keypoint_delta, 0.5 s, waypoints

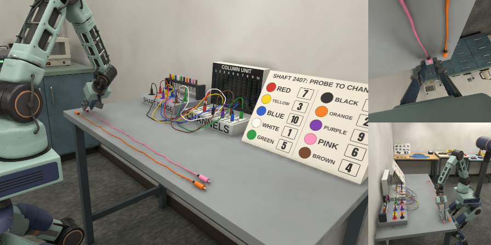R -444 368 1264, -50 64 58, -76 0 -65, 24. Base. Camera 402, 1 33 95, 100 -3 0

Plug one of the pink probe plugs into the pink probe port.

R494513507500501499500501500 B500500500
